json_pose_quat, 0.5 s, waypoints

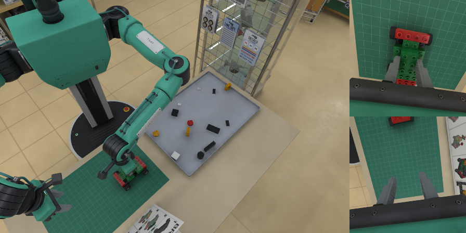R 644 -263 212, -3 26 -96, 99 16 1, 46. L 608 -38 74, 0 0 -100, -99 -16 0, 31. Base. Camera 977 -63 963, -45 32 -84, 56 83 1
{"right": {"position": [0.644, -0.263, 0.212], "rotation": [0.099, -0.644, -0.753, -0.089], "gripper": 0.046}, "left": {"position": [0.608, -0.038, 0.074], "rotation": [0.000, -0.762, 0.648, -0.002], "gripper": 0.031}, "base": [0.000, 0.000, 0.000]}

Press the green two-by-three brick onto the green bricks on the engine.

{"right": {"position": [0.645, -0.263, 0.212], "rotation": [0.099, -0.644, -0.754, -0.088]}, "left": {"position": [0.608, -0.037, 0.073], "rotation": [0.000, -0.759, 0.651, -0.001], "gripper": 0.000}}
